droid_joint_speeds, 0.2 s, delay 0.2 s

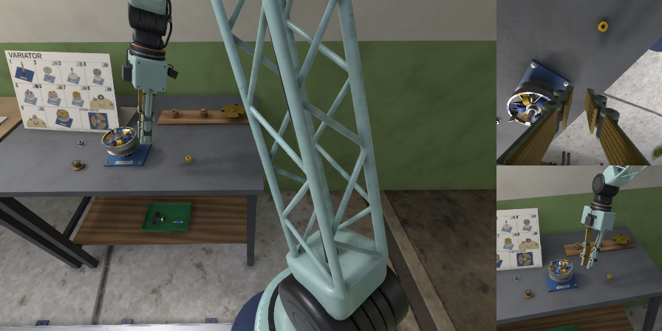R joints 2 27 109 28 51 -104, 702 101 135, -6 37 -93, -99 10 11, 25. Torso joints 28. Base. Camera 45 163 607, 55 -40 -74, -59 -81 0

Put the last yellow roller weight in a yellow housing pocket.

[-0.37, -0.10, 0.29, -1.30, -0.29, 0.91, 0.86, 0.000, 0.000, 0.000, 0.00]
